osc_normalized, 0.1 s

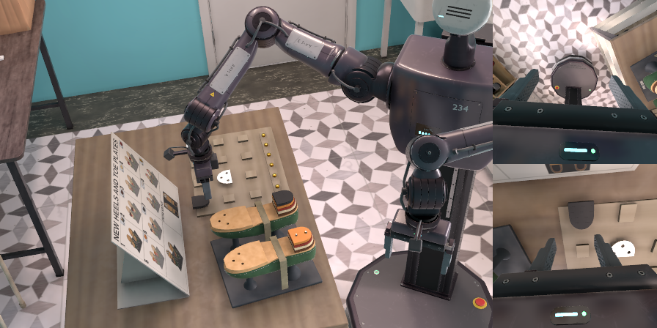R 304 -618 909, 0 1 -100, -82 -57 0, 59. L 511 34 1109, 0 0 -100, 0 -100 0, 110. Base. Camera 1447 171 2241, -64 -36 -67, -43 90 -8

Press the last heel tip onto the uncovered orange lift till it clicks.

[0.003, -0.053, -0.052, -0.001, 0.001, -0.006, -0.07, 0.000, 0.000, 0.000, 0.000, 0.000, 0.000, -1.00, 0.000, 0.000, 0.000]
